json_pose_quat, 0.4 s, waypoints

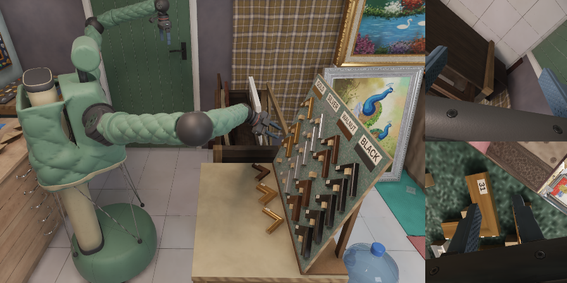R 831 -505 955, 74 -41 -53, 67 44 59, 38. L 608 377 1240, 0 0 -100, 0 100 0, 110. Base. Camera -27 -1444 1689, 40 75 -54, 88 -47 -1
{"right": {"position": [0.831, -0.505, 0.955], "rotation": [0.479, 0.525, 0.700, 0.065], "gripper": 0.038}, "left": {"position": [0.608, 0.377, 1.240], "rotation": [0.001, 0.000, -1.000, 0.000], "gripper": 0.110}, "base": [0.000, 0.000, 0.000]}

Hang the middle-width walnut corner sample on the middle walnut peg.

{"right": {"position": [0.796, -0.487, 0.882], "rotation": [0.269, 0.576, 0.771, 0.036]}, "left": {"position": [0.609, 0.377, 1.240]}}
